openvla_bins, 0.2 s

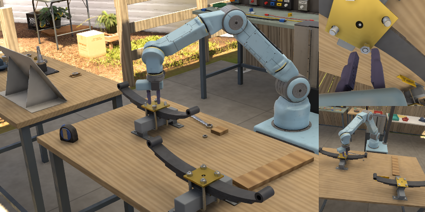R -9 -21 1881, 7 92 38, 100 -4 -6, 24. Camera 824, -7 -93 -37

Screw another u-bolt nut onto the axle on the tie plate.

128 134 130 128 128 128 84
